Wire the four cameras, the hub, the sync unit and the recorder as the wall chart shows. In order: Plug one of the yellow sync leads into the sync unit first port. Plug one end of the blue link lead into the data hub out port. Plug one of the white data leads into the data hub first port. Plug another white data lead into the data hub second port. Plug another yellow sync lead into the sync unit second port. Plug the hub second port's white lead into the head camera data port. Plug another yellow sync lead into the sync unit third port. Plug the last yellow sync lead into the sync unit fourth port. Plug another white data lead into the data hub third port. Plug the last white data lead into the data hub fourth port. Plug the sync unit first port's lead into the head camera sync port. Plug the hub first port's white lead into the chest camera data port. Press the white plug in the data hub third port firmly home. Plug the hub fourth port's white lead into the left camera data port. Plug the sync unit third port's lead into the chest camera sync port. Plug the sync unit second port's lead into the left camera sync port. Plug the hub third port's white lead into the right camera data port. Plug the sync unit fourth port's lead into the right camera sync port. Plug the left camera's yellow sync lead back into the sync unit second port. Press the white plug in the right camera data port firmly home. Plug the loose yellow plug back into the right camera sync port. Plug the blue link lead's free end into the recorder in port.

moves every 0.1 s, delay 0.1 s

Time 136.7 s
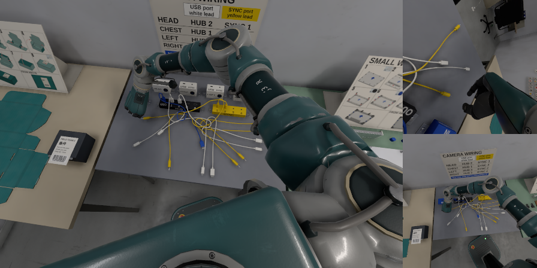C566 R433661352459586529483524405009t514530625i515564625m507543574r490540566l479539559e516571329 E482565

hold
Rt500496501i499506502
Rt500483502i499520503
Rt500469501i499533500
Rt501466498i500533497
Rt501474496i501523496
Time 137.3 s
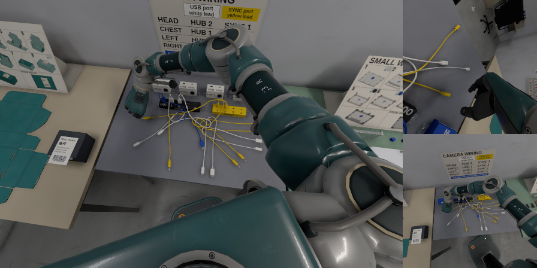C566 R433661352459586529483525405044t514507627i514590627m507543574r490540566l479539559e516571329 E482565

hold
hold
hold
hold
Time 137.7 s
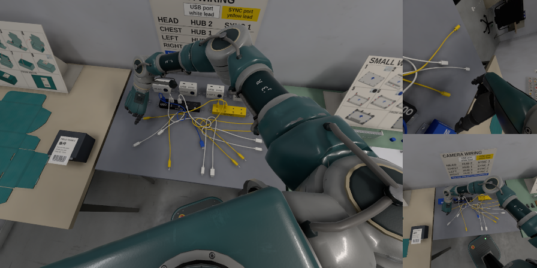C566 R433661352459586529483525405071t515488623i515604624m507543574r490540566l479539559e516571329 E482565

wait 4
R499499497500501500500t500510501i500495501
R498498496499503501500t500515501i500489501
R496497494498506502500t500515499i500488501
R495496492497508504500t500512493i500492499
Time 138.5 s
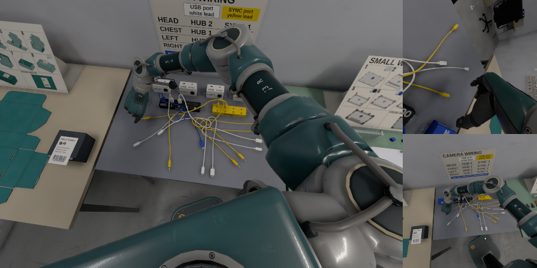C566 R433661351459586530480523405055t515500624i515595626m507543574r490540566l479539559e517571329 E482565

R493494488496511505500t500512485i500492490
R492493486496514506500t500510485i500490485
R491492485496515507500t501509489i501490484
R491493485496516508500t501511495i501490490
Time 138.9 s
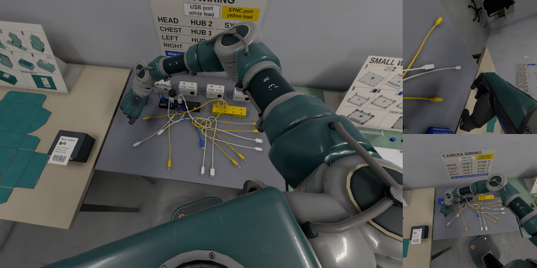C566 R429658346458584533460515410031t516516608i515580612m507543574r490540566l479539559e522570331 E482565

R490493485496516508500t501510498i501490496
R490493484496516508500t501511499i501490499
R490493484497516508500t500504500i500497500
R490493484498516509500t500498499i500499499m500500499r500500499
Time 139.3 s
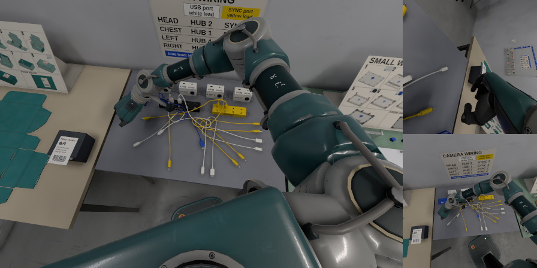C566 R425655341457582539439505421013t517528606i517569608m507543574r490540566l479539559e526568332 E482565

R490493484498517509500t499493500i500498500m499500500r499500500
R491493484498517509500t500499500i500495500
R492493485499517508500t501503501
R493495486499516507500t501504500
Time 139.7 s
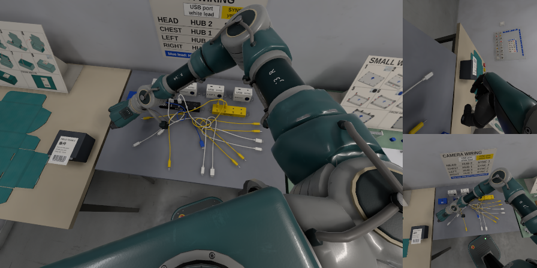C566 R422653336457578546424496436016t517524606i517566608m506543574r490540566l479539559e524564332 E482565

R497497489497516504500t500504500i500498500r501500500e488490499
R502500493496515501500t500504500e493495499
R507502498494514498500t500501499i500497499e495497499
R509504501492514496500t501500500i500499500e499496500
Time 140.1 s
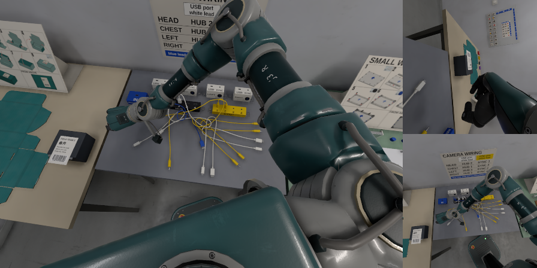C566 R423652333466579551410490457010t517529606i518564608m506543574r490540566l479539559e519559332 E482565

R511506503489513495500t500500499i500498499e502497501
R512507504488513495500t501503499i501496499m501500498r500500498l500500499e503498501
R513506504488513495500t500501500i500500501m501500500r499500500l500500501e504498501
R513506503488513495500i500501501l500500501e505500501
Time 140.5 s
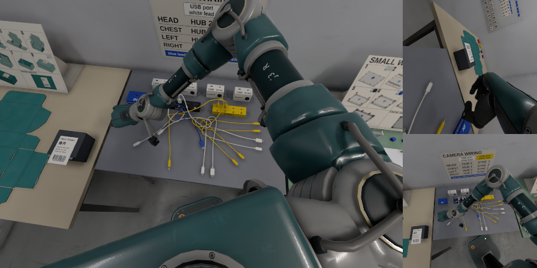C566 R428655335479587544404490474007t518530605i518562607m506543573r490540565l479539559e519557332 E482565

R513507503488512496500r500500501e506502501
R513507504488512497500e507503501
R513507504488513498500e508505501
R513507504487513498500e510507501
